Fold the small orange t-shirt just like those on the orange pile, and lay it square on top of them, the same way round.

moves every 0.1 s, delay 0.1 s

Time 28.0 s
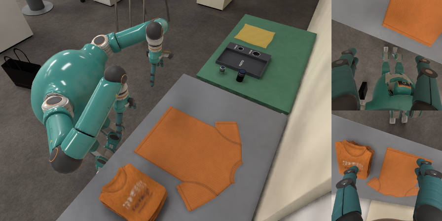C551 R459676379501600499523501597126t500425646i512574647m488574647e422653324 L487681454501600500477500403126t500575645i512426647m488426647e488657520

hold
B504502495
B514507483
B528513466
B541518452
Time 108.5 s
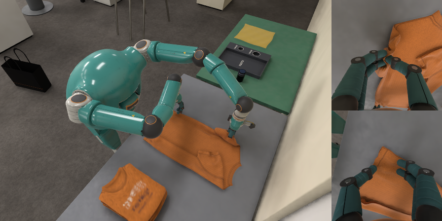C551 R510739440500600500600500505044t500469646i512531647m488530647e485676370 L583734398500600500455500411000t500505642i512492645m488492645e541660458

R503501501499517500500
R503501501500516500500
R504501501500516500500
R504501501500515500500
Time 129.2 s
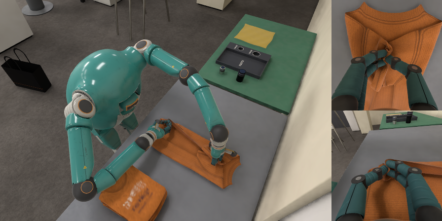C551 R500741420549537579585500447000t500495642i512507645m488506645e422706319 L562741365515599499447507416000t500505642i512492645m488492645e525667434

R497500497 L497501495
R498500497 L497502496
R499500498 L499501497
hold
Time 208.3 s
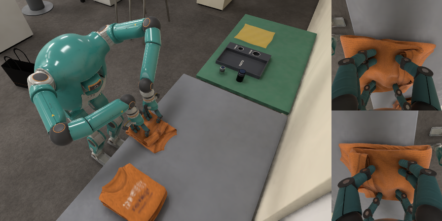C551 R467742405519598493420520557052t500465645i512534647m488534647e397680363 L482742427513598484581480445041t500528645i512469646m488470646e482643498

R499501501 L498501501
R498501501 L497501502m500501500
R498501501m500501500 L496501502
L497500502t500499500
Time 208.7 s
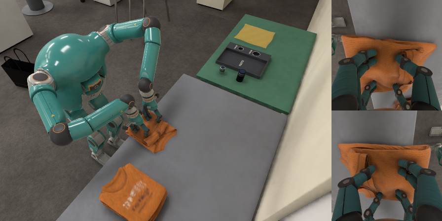C551 R466742406519598493420520557051t500465645i512533647m488533647e397680363 L482742428514598484581480445041t500528646i512470646m488471646e481643498

R499500501500499499500 L498499502499499499500i500499500
R499497501499499498500i500501500m500502500 L499497501
R499493500499498498500i500502500 L499493501498499499500
R499489500499498497500m500502500 L499489501498498499500i500500501
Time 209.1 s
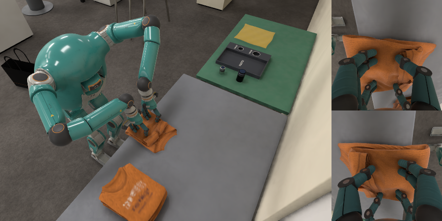C551 R466741406521597492420522556051t500465645i512533647m488533647e397679363 L481741428515598483581479446040t500527646i512470646m488471646e481641499

R499487500499498497500i500501500 L500487501498498498500
R499489501499498497500 L499488500498499498500t500505500i500499500m500497500
R499492501499499497500m500499500 L499492501498499497500t500508500i500496500m500495500
R498495501498499497500m500499500 L498494502497499496500
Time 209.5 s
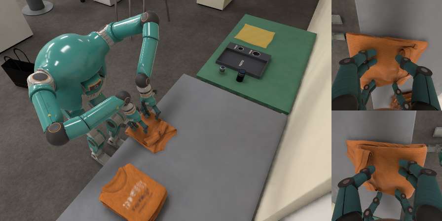C551 R465736406525596492419526553052t500465645i512534646m488534647e395677362 L481736429518596481582475448043t500529646i512469647m488470646e480638501

R496496502497500496500 L496496504497499496500
R493497504496500495500 L494496505497499495500i500499500e498494504
R491497506496500495500 L492497506497500495500e500497505
R490498506496501495500 L490497508497500495500e500497505
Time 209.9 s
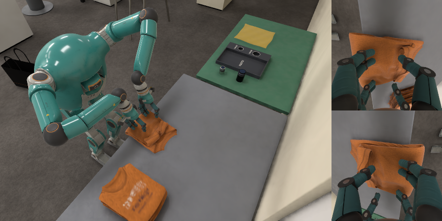C551 R464734407532594487421534551052t500465645i512534646m488534647e394676361 L479734430525594476580467451052t500535646i512466647m488467646e478634502

R490499506496501496500 L489497509497500494500e500497504
R489499507496500496500 L489498509496500494500e500498503
R489499508496500496500 L489499509496500495500e501500503
R489499507496501495500 L489499508497500495500e500500501
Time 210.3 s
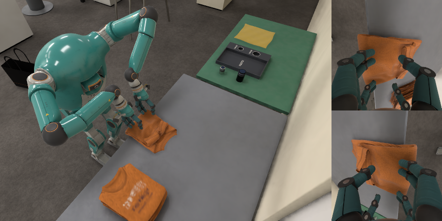C551 R460733410537591482423541550052t500465645i512534646m488534647e393675361 L475733434531591472578459452052t500535646i512466647m488467646e478633504

R490499506496501495500 L489499508497499495500
R490500505496500496500 L490500508497499495500
R491501506496500496500 L491501507497500495500
R491503506496500496500 L491503507497500495500
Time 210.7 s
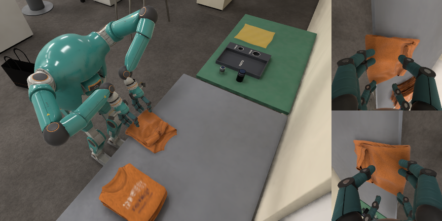C551 R455733412544586476427550547052t500465645i512534646m488534647e394676361 L470732437539586468574450455052t500535646i512466647m488467646e478633504

R491505506497500496500 L491504507497500496500
R491507505497500496500 L491506507497500496500
R491508505497500495500 L492507507497500495500e497504487
R492508505497500495500 L492508507498500495500
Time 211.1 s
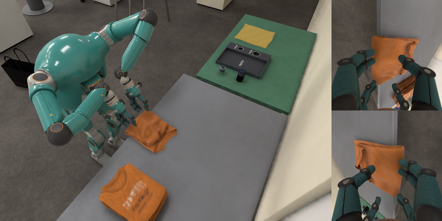C551 R452735415550582472431557545052t500465645i512534646m488534647e396678362 L466734440545582464570443458052t500535646i512466647m488467646e478635501

R492509505498500496500 L493508506498500496500
R494509504498500496500 L494509505497500496500
R496509502497500496500 L496509504497500495500
R497509502497500496500 L497509502497500495500
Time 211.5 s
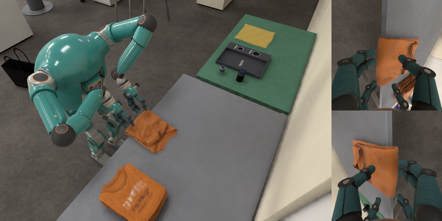C551 R449738417555577469435563542052t500465645i512534646m488534647e397682363 L463738442550577460566437460052t500535646i512466647m488467646e477638495

R498508501497500495500 L499508501497499496500
R499508501497500495500 L499508500497499496500e505517491
R499508500497500496500 L499508500497500495500e506523491
R500508500497500496500 L499508501497500495500e506522492
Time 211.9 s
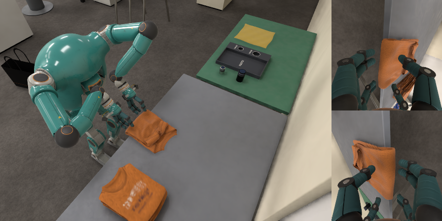C551 R448742417560572466440569539052t500465645i512534646m488534647e399686365 L463741443555572458562431464052t500535646i512466647m488467646e478644490

R500508500497500495500 L500508500497500496500e504522493
R499509501497500495500 L500508500497500496500e503522493
R499509500497501496500e503507503 L500509500497500495500e503522492
R500507500498500497500e503506504 L499507501498500496500e502518494
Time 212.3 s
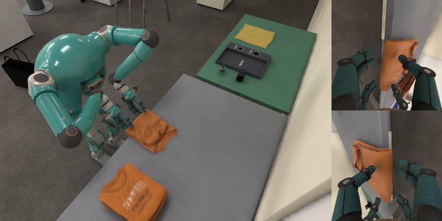C551 R448745417565566463445575536052t500465645i512534646m488534647e400691366 L463744443560566455558425467052t500535646i512466647m488467646e480654487

R500503500499500498500e502502502 L499503500e500508497
hold
hold
hold
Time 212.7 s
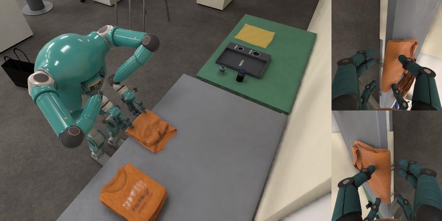C551 R448746417567564461447577535052t500465645i512534646m488534647e401692367 L463745443561564454556423468052t500535646i512466647m488467646e480658485

R503499499 L503499499
R505497498 L505498497
R506496497 L506497496
R507497496 L506498496
R507499496 L506499496
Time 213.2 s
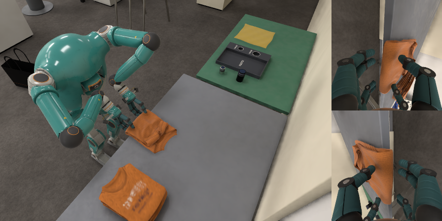C551 R450745416566564461447577535052t500465645i512534646m488534647e401691367 L464745442561564454556423468052t500535646i512466647m488467646e481657486

R507500496 L507500496
R506500496501500501500 L507500496
R506500496 L507500496
R505500497500500500500 L505500497
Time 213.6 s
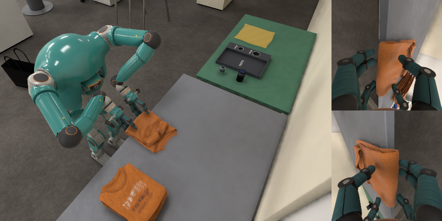C551 R452745415566565462446576536052t500465645i512534646m488534647e400689366 L467744440561564454556423468052t500535646i512466647m488467646e482656488

R504500498 L503500498
Le500497500
hold
hold
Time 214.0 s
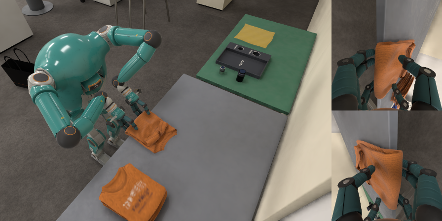C551 R454745413566565462446576536052t500465645i512534646m488534647e400689365 L469744439561564454556423468052t500535646i512466647m488467646e482656489

L500501500
Rt500505500i500497500m500497500 Lt500495499i500504499m500503500
Rt500502500m500498500 Lt500498500i500502500m500502500
Rt500506499i500496499m500496499 Lt500494499i500504499m500504499
Rt500502500i500497500m500497500 Lt500498500i500502500m500503500
Rt500504500m500497500 Lt500496500i500503500m500503500
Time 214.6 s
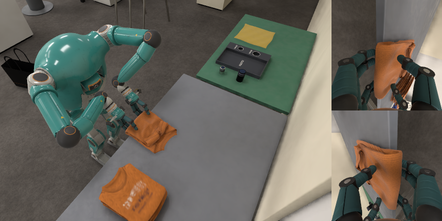C551 R454745414566565462446576536045t500469645i512531646m488531646e399688365 L469744439561564454556423468045t500531645i512469646m488469646e482656489

Rt500508498i500494499m500494499 Lt500491498i500508499m500507499
Rt500499500i500499500m500499500 Lt500498500i500501500m500501500
Rt500500501i500497500m500498500 Lt500494499i500505500m500505500
Rt500501500i500499500 Lt500501501i500499501m500499501
R500499500t500500501i500499501 Lt500497500i500503500m500502500
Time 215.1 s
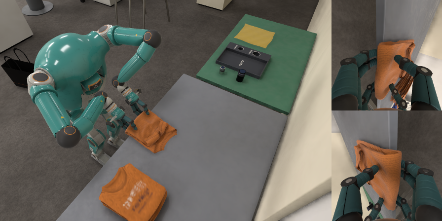C551 R454745414566565462446576536038t500472645i512527646m488527646e399688365 L469744439561564454556423468033t500524644i512474646m488474646e482656489

Rt500503499i500498500m500497500 Lt500496500i500504500m500503500
Rt500499500i500500501m500500501 Lt500497500i500503500
Rt500502500i500497500m500498500 Lt500497500i500503500m500504500
Rt500503500 Lt500497499i500503499m500504499
Rt500501501m500498500 Lt500498500i500503500m500502500
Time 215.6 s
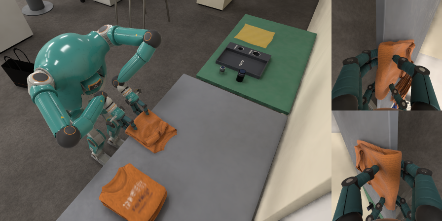C551 R454745414566565462446576536034t500474645i512526647m488526647e399688365 L469744439561564454556423468026t500521644i512478646m488478646e482656489

Rt500504499i500496499m500496499 Li500501500
Rt500502500i500497500m500497500 Li500501500m500501500
Rt500506498i500495499m500496499 Lt500497500i500503500m500503500
Rt500511497i500491498m500492498 L499499500t500498500i500502500m500502500
Rt500514495i500489497m500490497 Lt500499500
Rt500509497i500493498m500493498
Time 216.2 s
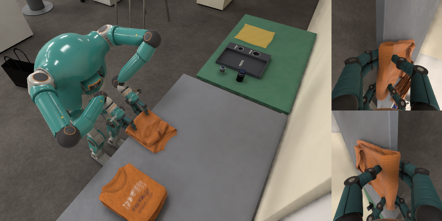C551 R454745414566565462446576536021t500482644i512519646m488520645e399688365 L469744439561564454556423468020t500518644i512481646m488481646e482656489

Rt500503500m500497500 Lt500499500i500501500m500501500
R499500500t500499502i500500501 Lt500497499i500503499m500503499
Rt500500501i500499501 L500500501t500495499i500505499m500505499
R499499500t500505498i500495499m500495499 Lt500489496i500509497m500509497
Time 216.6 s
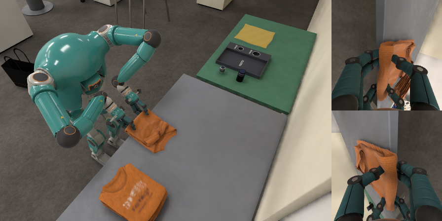C551 R454745414566565462446576536008t500488642i512513644m488514644e399688365 L469744439561564454556423468019t500517644i512482646m488481646e482656489

R499499501t500508497i500493498m500493498 Lt500483492i500514495m500514495
Rt500513495i500490496m500490497 L499500500t500480490i500516494m500516494
R499500501t500515493i500488495m500489496 L499499501t500482491i500514495m500514495
Rt500519490i500485493m500486494 L498499501i500514495m500514495
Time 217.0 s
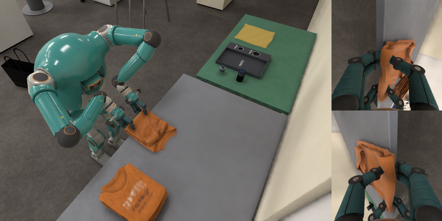C551 R454745414566565462446576536004t500490642i512511644m488511644e400688366 L469744439561564454556423468003t500509642i512489644m488489643e482656489

R499499501t500519490i500484494m500485494 Lt500481490i500515494
R498499501 L498500501m500515494
Rt500520489i500484493m500484494
Ri500484493 L499500501
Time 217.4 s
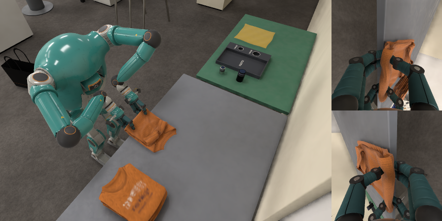C551 R453744414566565462446576536003t500491643i512510645m488511644e400688366 L468744440561564454556423468003t500509642i512490644m488489644e482656489

Lt500480489i500516493
Ri500483493m500484493
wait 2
R500496500t500521488 L501495500500500501500
R501491500 L501491499
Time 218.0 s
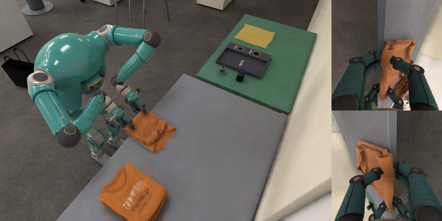C551 R453744414566565462446576536003t500490643i512509645m488510645e400688366 L468744440561564454556424468003t500509643i512490644m488490644e482656489

R502488499 L501488499e498487505
R502488499501500501500 L502488499e499486506
R502487498 L503487499501500501500e499486509
R503485498 L503485498e500485510
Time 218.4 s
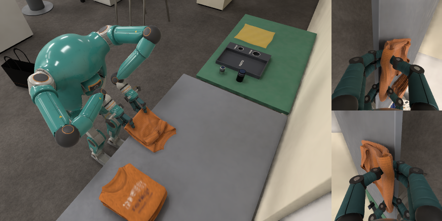C551 R454739414566565462446576536002t500490643i512509645m488510645e400686365 L468739440561565454557424468003t500509643i512490644m488490644e482651491

R503486498500500501500 L503486498501499501500e499485509
R504485498 L504485498e500485511
R504484498501500501500 L505483497500500501500e500485514
R505482497501500501500 L506482497501500502500e498483515
